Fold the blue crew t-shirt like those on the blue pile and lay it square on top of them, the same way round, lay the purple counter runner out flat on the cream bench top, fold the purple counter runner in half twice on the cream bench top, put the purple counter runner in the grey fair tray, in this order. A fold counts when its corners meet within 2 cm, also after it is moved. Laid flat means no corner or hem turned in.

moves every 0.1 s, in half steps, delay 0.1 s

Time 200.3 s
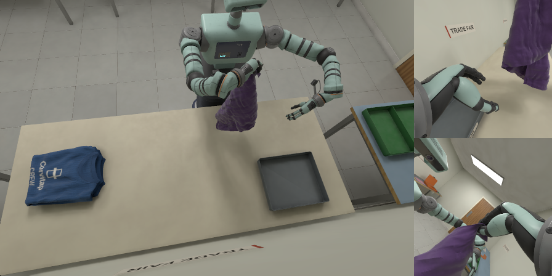C566 R562653393557571541557429542000t513535605i517542605m505541605e503692407 L621717383445581520553515583059t512496605i518425606m504425605e676701462

R510496524500488500500e524500506 L486524494522500508500t500501500
R510496524500490500500e532502506 L486522494522500508500i500499500m500498500e480526468
R508494522500490500500e532502506 L486522494522500508500t500501500m500499500e476538468
R506494520500490500500e530500506 L486524494522500508500t500502500m500499500e476536468
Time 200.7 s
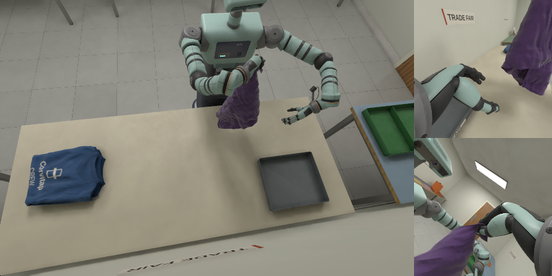C566 R564653397553571546554429546000t513535605i517542605m505540605e509692408 L618723382440573533553505585061t512497605i518424606m504424605e672707456

R506494520500492500500e528500506 L486524494522502508500e474532470
R504496518500494500500e526500508 L484524494522502508500i500499500m500499500e472532470
R504496516500494500500e526500508 L484524494522500506500e472532472
R504496514500494500500e526498508 L486524496522500506500t500501500i500498500m500498500e472532474
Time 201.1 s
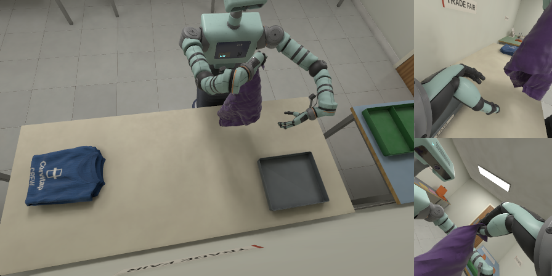C566 R566652401551571549551429549000t513535605i517542605m505540605e515693409 L616729380436562546554493584063t512499605i518423606m504423605e667714450

R502496512500494500500e520498506 L484524498522500508500m500499500e470532476
R502496512e516496506 L480524498522500508500t500501500m500499500e470530478
R502498510500498500500e518498506 L474524502520500508500m500499500e470532480
R500498506500498500500e518498506 L470526508520500508500t500501500e472534484
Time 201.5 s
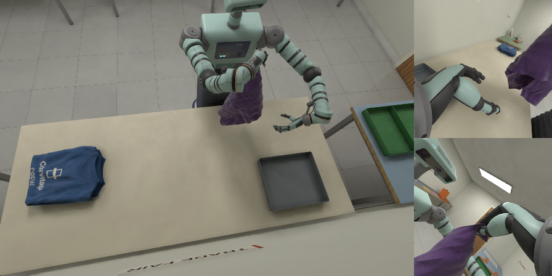C566 R567652403549571551549429550000t513535605i517542605m505540605e519693410 L613734379433550554554484582065t512500605i518422606m504422605e663719447

L466526512522500508500e472536488
R498498504 L460526514522502508500i500499500m500499500e470538490
L456526518522502506500e470542492
L454526520522500506500t500501500i500499500m500499500e474542498
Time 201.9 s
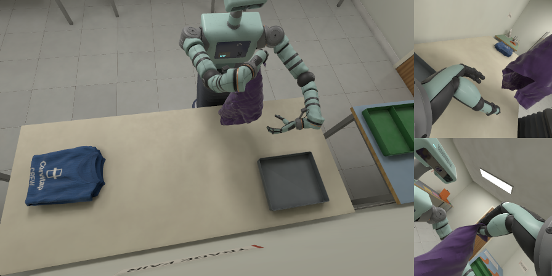C566 R568653403549571551549429551000t513535605i517542605m505540605e521693411 L604741382430534563557473578067t512501605i518421606m504421605e656729445

L454522520520500508500
L458522520520500508500i499499500m500499500
L462520518518500506500
L466518516514500506500i500499500
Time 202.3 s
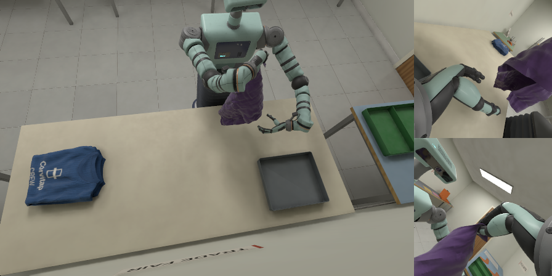C566 R568652403549571551549429551000t513535605i517542605m505540605e521693411 L595746386429520568559464572069t512502605i518420606m504420605e653736446

L470514512512500504500e480522498
L476510512510502504500
L480508510508500502500
L484504506506500502500
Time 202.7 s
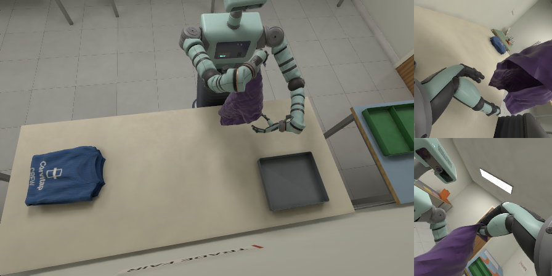C566 R568653403549571551549429551000t513535605i517542605m505540605e521693411 L589749388429511569561460568069t512502605i518419606m504420605e650740446

L492500506
L496498504
hold
hold
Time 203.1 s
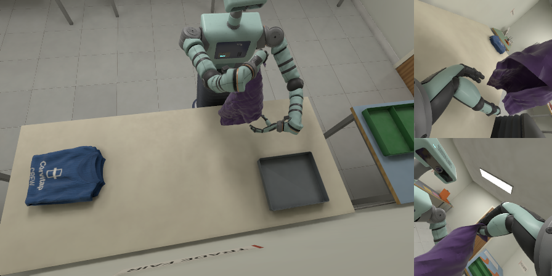C566 R568652403549571551549429551000t513535605i517542605m505540605e521693411 L588750389429509570561459568069t512502605i518419606m504420605e650740446

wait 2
L496496506502500498500
L494496508i500499500
L490498512502500498500i500501500
L486498516504500496500
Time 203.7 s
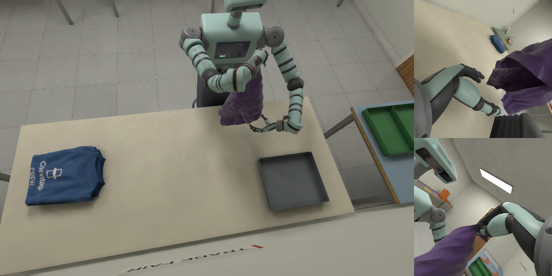C566 R568652403549571551549429551000t513535605i517542605m505540605e521693411 L587750389429509570561457567070t512502605i518419606m504420605e650740447

L482496518504502496500t501496500i500502500m500501500
L482496520504502496500t500499500
L482496520504500494500t500497500i500502500m500502500
L482496520504500494500t500501500i500499500m499500500
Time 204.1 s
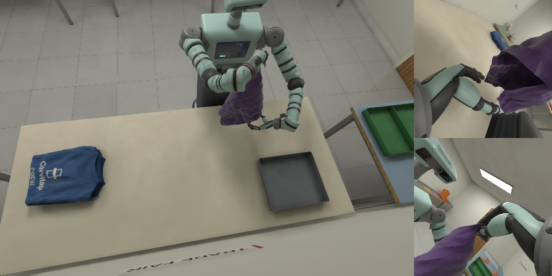C566 R568653403549571551549429551000t513535605i517542605m505540605e521693411 L583750394430509571559453565066t513499605i518421606m504421605e652741448

L482498520506502494500i500499500m499500500
L482498520506502494500i500500499m500501500
L480498520504502496500i500501500m501500500
L480496520504500496500t500499500i500502500m501502500
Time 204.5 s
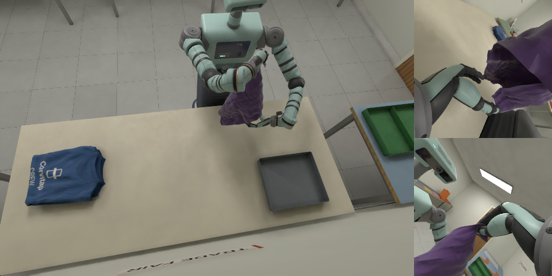C566 R568653403549571551549429551000t513535605i517542605m505540605e521693411 L580750398431509572558448562066t512500605i518421605m503421605e652741449

L482496520t500497500i500503500m500501500
L482498520t501490501i500507501m500503500
L482498520t500499500i500501500m500501500
L482500520t500492500i500505500m500504500
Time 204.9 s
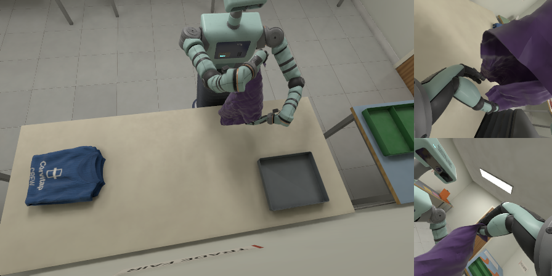C566 R568652403549571551549429551000t513535605i517542605m505540605e521693411 L576750401431509572557446562058t513495605i518426606m504423605e653742450

L482500520t500502499i500499499m500502500
L482500520t500498500i500502500m500502500
L482498518t500502500i500499500m500501500
L484498516t500501500m499500500
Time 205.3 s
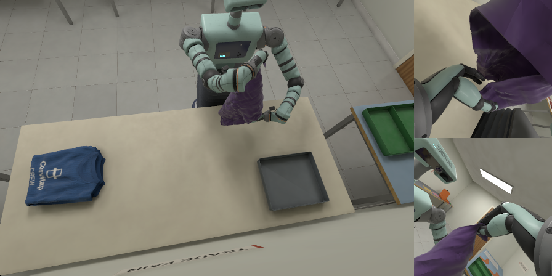C566 R568652403549571551549429551000t513535605i517542605m505540605e521692411 L573751405431509572557446562055t513494605i518427605m504426605e653744452

L488498512m500501500
L492498510
hold
hold
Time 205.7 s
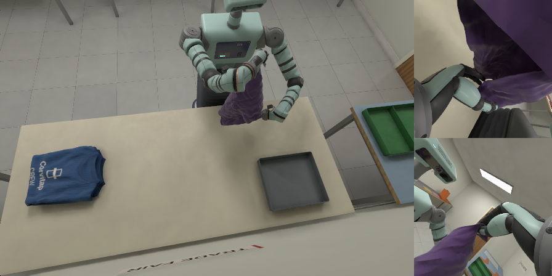C566 R568652403549571551549429551000t513535605i517542605m505540605e521692411 L571751407431509572557446562056t513495605i518427605m504426605e653745453

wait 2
Lt500496500i500503500m500502500
Lt500499500i500502500
Lt500498500i500502500
Lt500490499i500507499m500504499
Lt500499500i500501500m500501500
Lt500494500i500505500m500504500
Lt500501500i500499500m500502500
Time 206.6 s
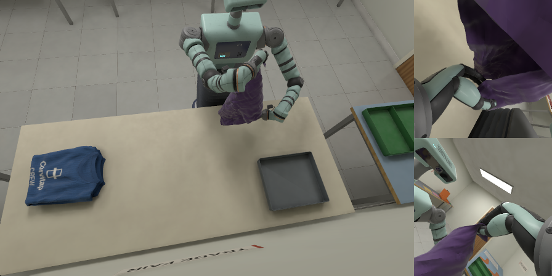C566 R568652403549571551549429551000t513535605i517542605m505540605e521692411 L571751407431509572557446562040t513486604i518435605m504433605e653745453

Li500501500m500501500
Lt500495499i500504500m500502500
Lt500498500i500502500
Lt500498500i500501500m500501500
Lt500492499i500506499m500504499
Lt500501500i500501500m500501500
Lt500493499i500504500m500503500
Lt500502501i500499501
Lt500499500i500501500m500504500
Lt500497500i500503500m500501500
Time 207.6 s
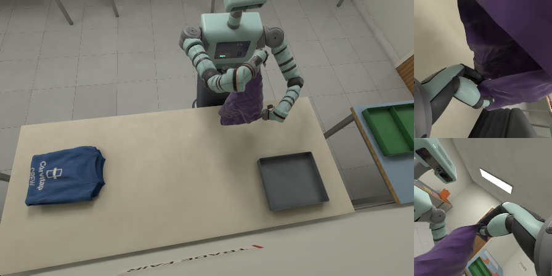C566 R568652403549571551549429551000t513535605i517542605m505540605e521692411 L571751407431509572557446562032t513482604i518438605m504437605e653745453

Lt500499500i500503500m500501500
Li500501500
Lt500493499i500504499m500503500
Lt500499500i500501500m500501500
Lt500498500i500502500
Lt501492498i500506499m500503499
Lt500499500i500502500m500504500
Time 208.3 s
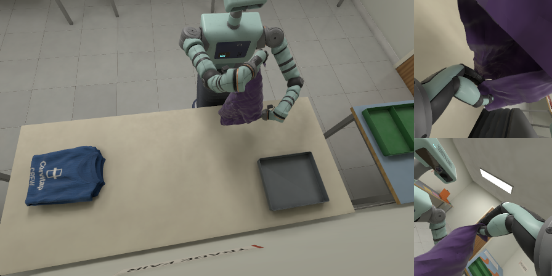C566 R568652403549571551549429551000t513535605i517542605m505540605e521692411 L571751407431509572557446562023t513477604i518443605m504440605e653745453

hold
Lt499502501i500499501m500499501
Lt500493499i500505499m500501500
Lt500499500i500502500m500504500
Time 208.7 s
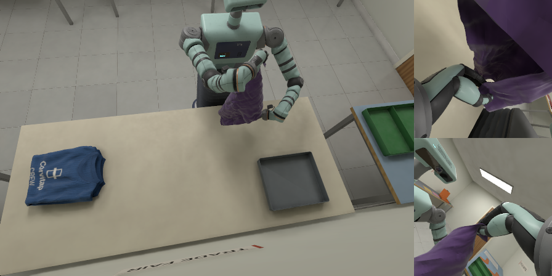C566 R568652403549571551549429551000t513535605i517542605m505540605e521692411 L571751407431509572557446562019t513476604i518445605m504442605e653745453

Lt500497499i500503499m500502499
Lt500502501i500499501m500501500
Lt500500501i500501500
Lt500495499i500503499m500502500
Lt500499500i500502500m500504500
Li500499500m500499500
Lt500494498i500503499m500501499
Lt500501500i500500501m500502500
Lt500498499i500501500m500501500
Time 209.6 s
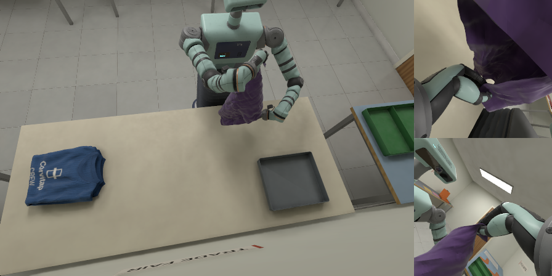C566 R568652403549571551549429551000t513535605i517542605m505540605e521692411 L571751407431509572557446562008t513469603i518450604m504447604e653745453

Lt501492497i500505498m500503499
Lt502485494i499510496m500505498
Lt500502502i500500501m500503501
Lt499509503i500495502
Lt500501501i500501500m500499501
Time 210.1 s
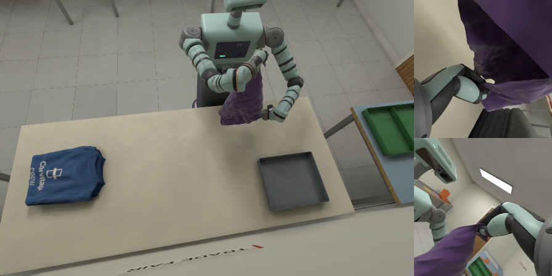C566 R568652403549571551549429551000t513535605i517542605m505540605e521692411 L571751407431509572557446562002t513466603i517452605m504451604e653745453

Lt501489496i500508497m500503498
hold
Lt500502502i500499502m500503501
Lt499505502i500497501
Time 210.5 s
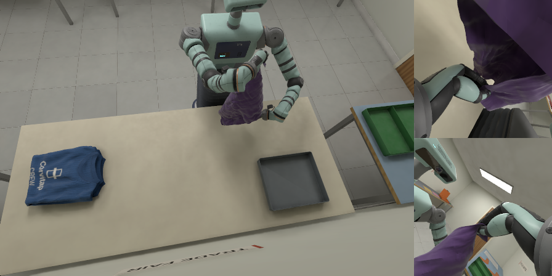C566 R568652403549571551549429551000t513535605i517542605m505540605e521692411 L571751407431509572557446562000t513466603i518453604m504453604e653745453

Lm500503501
Lt500503500m500505500
Lm500505500
Lm500505500
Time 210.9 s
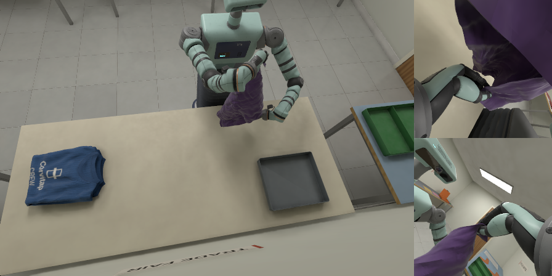C566 R568652403549571551549429551000t513535605i517542605m505540605e521692411 L571751407431509572557446562004t512470605i518451605m504456605e653745453

Lt500498500i500501500m500500499
Lt501490497i499505498m500501498
Lt502484494i499510496m500503497
Lt502482493i499511496m500505497
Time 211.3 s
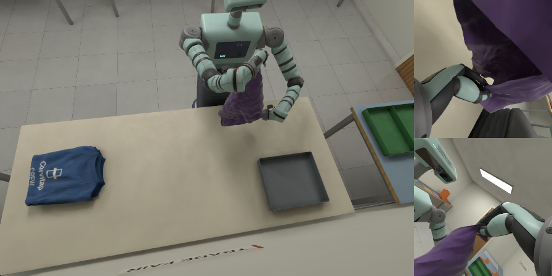C566 R568652403549571551549429551000t513535605i517542605m505540605e521692411 L571751407431509572557446562000t513468604i518452605m504459605e653745453

hold
hold
Lm501505498
hold
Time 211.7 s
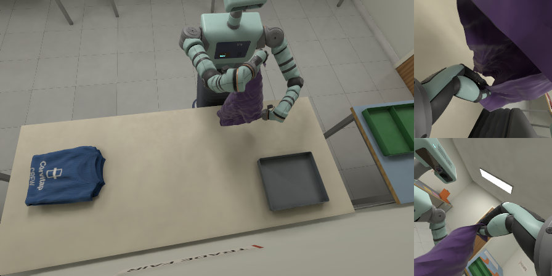C566 R568652403549571551549429551000t513535605i517542605m505540605e521692411 L571751407431509572557446562000t513466604i517454605m503459604e653745453

Lm500506498
hold
Li500510496
Lt502483493
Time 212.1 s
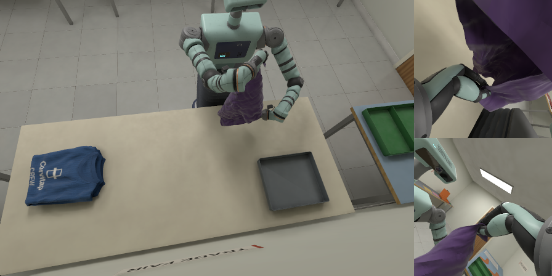C566 R568652403549571551549429551000t513535605i517542605m505540605e521692411 L571751407431509572557446562000t513466604i517454605m503460605e653745453

hold
Li499511496
hold
Lm502505497
Lm502506497
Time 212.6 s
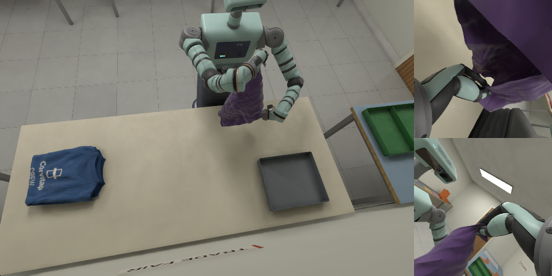C566 R568652403549571551549429551000t513535605i517542605m505540605e521692411 L571751407431509572557446562000t513465604i518454605m503460605e653745453

Lm501506497
R496496504
R492496502500504500500 L498496504498500500500
R492496500498508500500 L498496504498498500500
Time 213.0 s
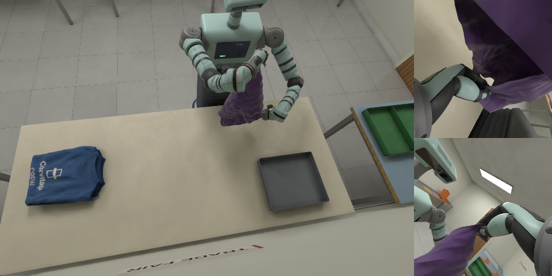C566 R567652403549571551549429551000t513535605i517542605m505540605e521693411 L571751407431509572557446562000t513466604i518454605m504460605e653745453

R492496498498510500500e486506496 L500496504496498500500
R490496496500514500500e482508492 L500494504496496500500
R490496494500516502500e482510494 L500494504496496500500
R490496494500518502500e480510492 L502494504494496500500
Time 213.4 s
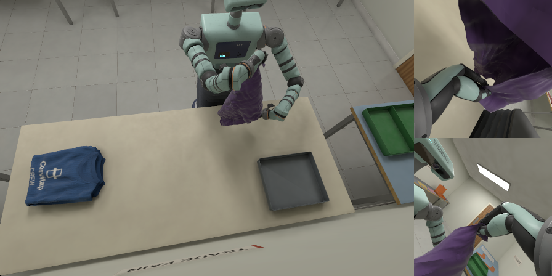C566 R566652402553571546554430546000t513535605i517542605m505540605e518695410 L571751407429511570556448565000t513466604i518454605m504460605e654745455

R488496492500522502500e476512492 L502494504494494500500
R488496492498524502500e472512492 L502492504494494500500
R486496490498526502500e468514492 L502492504492494500500
R486498490500528502500e470516492 L502494506492494500500
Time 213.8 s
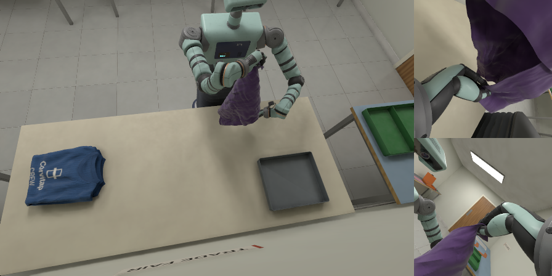C566 R565652399558572537562431538000t513535605i517542605m505540605e513697409 L572750408427514567553451569000t513466604i518454605m504460605e656745457

R486498488500528502500e472514494 L504492504492492500500
R486496488498528502500 L506490504492492500500
R488498488498528502500 L504492504492494500500
R488498488500528502500 L504492504492494500500
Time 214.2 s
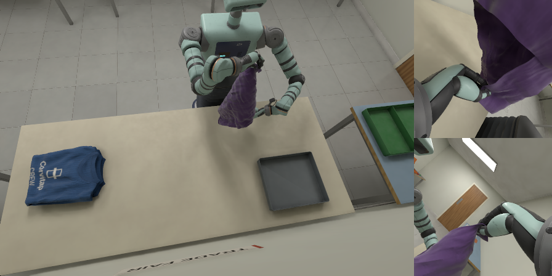C566 R562652395564574522570432523000t513535605i517542605m505540605e507701407 L573749408423518561549456575000t513466604i518454605m504460605e658746461

R486498488500528502500 L506490504492492500500
R486498488498528502500 L506492502492492500500
R486498488498528502500 L506492502492494500500
R486500486500528502500e490508498 L508490502492494500500
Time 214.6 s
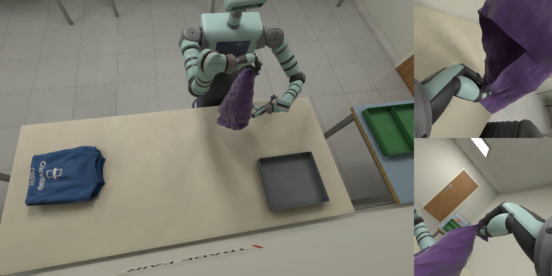C566 R560652391566575507575434507000t513535605i517542605m505540605e503703406 L574748408420522555544461580000t513466604i518454605m504460605e660747464

R486500488500528502500e494510500 L508490502492492500500
R486500488498528504500 L508490502492492500500
R486502488498528504500 L510490500492492500500
R486504486500530502500 L510490500492494498500
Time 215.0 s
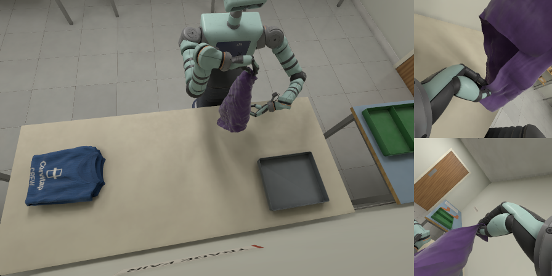C566 R557653387564576493576435491000t513535605i517542605m505540605e500704406 L577746408417525549540466585000t513466604i518454605m504460605e662747467

R486502484502530502500 L510488498492494496500
R486502484502528504500 L510488498492492496500
R486504484504528504500e490500498 L512488498492492496500
R484504486504528504500e492504500 L514488498492492496500
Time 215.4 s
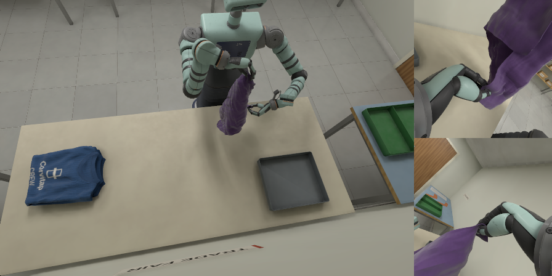C566 R554654383560578481574437476000t513535605i517542605m505540605e497705406 L579745407415530544535469589000t513466604i518454605m504461605e663746468

R484506484502528504500 L514488498492492494500
R486504484502528504500m499494497 L514488498492492494500
R486506484504528506500 L514488496492492496500
R484506484504528506500 L514486494492492496500e504498504
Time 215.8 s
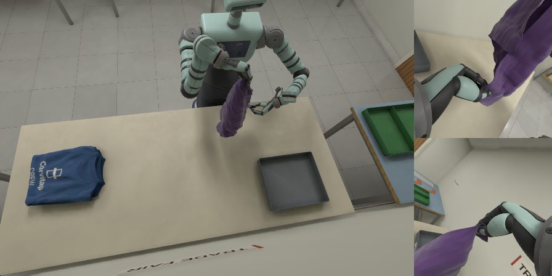C566 R551656378551580470568441457000t513535605i517542605m504539605e494704406 L583743405414536535527474593000t513466604i518454605m504461605e666744471

R484508482504528504500 L514486494492494494500e504498502
R484508482502528504500 L516486496492494494500
R484508482502528504500 L516486496492492494500
R486508484504528504500 L516486496492492494500
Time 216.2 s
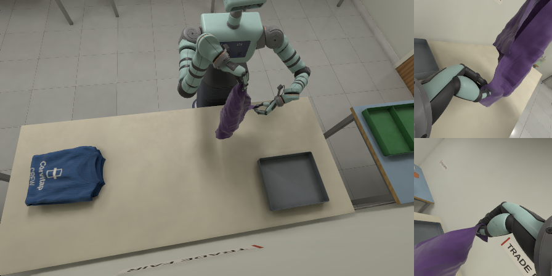C566 R548659373541583462559444441000t513535605i517542605m503539604e491704406 L586740404414542528521479595000t513466604i518454605m504461605e668743472

R484508484504528504500e500498500 L516486494492492494500
R486506484502526504500 L514486494492492496500
R488506486502522504500 L514488496492494496500
R488506488502520502500 L512488496494494496500
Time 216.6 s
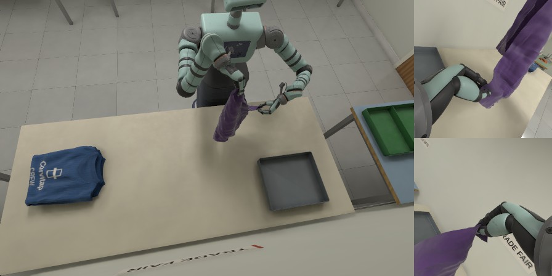C566 R545661369530585457547447429000t513535605i517542605m503539604e490703406 L590738402414547520515484598000t513466604i518454605m504461605e670741474

R488504490502518502500 L510490496496494496500
R490502492502516502500 L508490498496496498500
R492502492500514502500 L506492498496498498500
R492500494500510502500 L504494498496498498500
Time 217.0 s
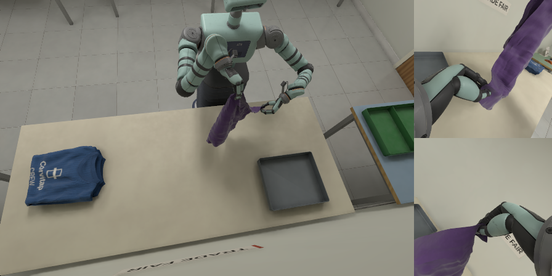C566 R543663366523586455538449423000t513535605i517542605m503538604e489702406 L593737401414549516511487599000t513466604i518454605m504461605e671740475

R494500498502508502500 L504494500498498498500
R496500500 L502494502498498498500
hold
hold
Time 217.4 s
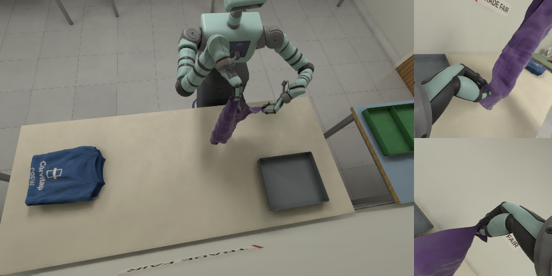C566 R542664365520587454535450421000t513535605i517542605m503538604e489701406 L594736400415551514509488599000t513466604i518454605m504461605e671739475

hold
hold
hold
hold
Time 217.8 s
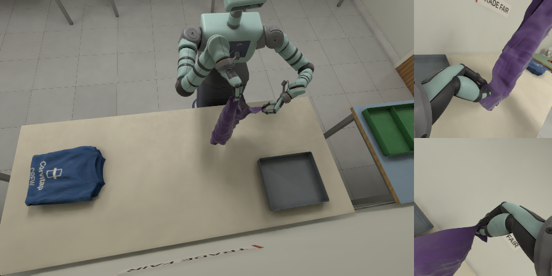C566 R542664365520587454535450421000t513535605i517542605m503538604e489701406 L594736400415551514509489599000t513466604i518454605m504461605e671739475

hold
hold
hold
hold
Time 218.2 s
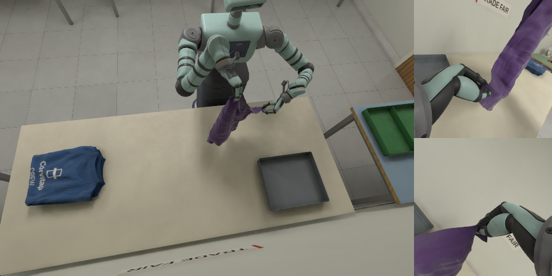C566 R542664365520587454535450421000t513535605i517542605m503538604e489701406 L594736400415551514509489599000t513466604i518454605m504461605e671739475

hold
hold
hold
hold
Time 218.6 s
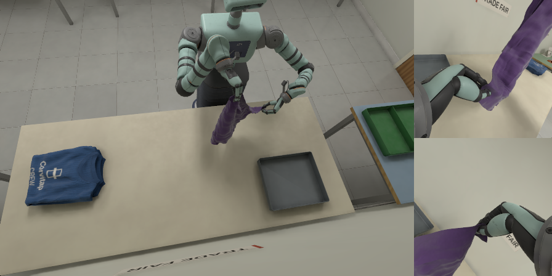C566 R542664365520587454535450421000t513535605i517542605m503538604e489701406 L594736400415551514509489599000t513466604i518454605m504461605e671739475

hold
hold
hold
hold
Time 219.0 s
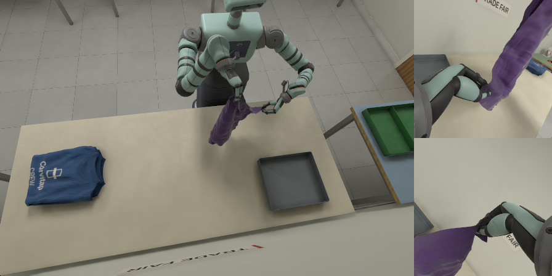C566 R542664365520587454535450421000t513535605i517542605m503538604e489701406 L594736400415551514509489599000t513466604i518454605m504461605e671739475

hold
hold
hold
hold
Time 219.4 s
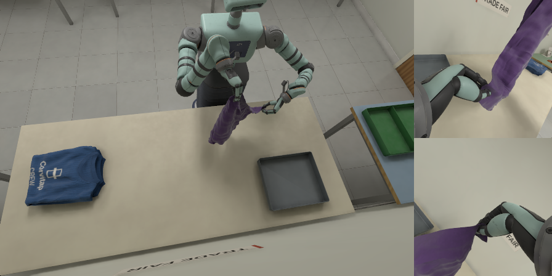C566 R542664365520587454535450421000t513535605i517542605m503538604e489701406 L594736400415551514509489599000t513466604i518454605m504461605e671739475

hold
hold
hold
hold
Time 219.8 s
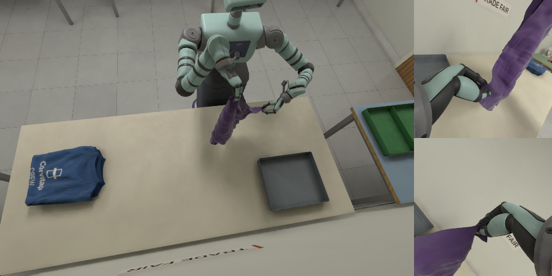C566 R542664365520587454535450421000t513535605i517542605m503538604e489701406 L594736400415551514509489599000t513466604i518454605m504461605e671739475

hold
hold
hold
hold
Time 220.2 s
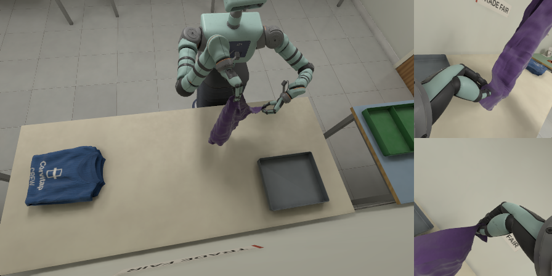C566 R542664365520587454535450421000t513535605i517542605m503538604e489701406 L594736400415551514509489599000t513466604i518454605m504461605e671739475

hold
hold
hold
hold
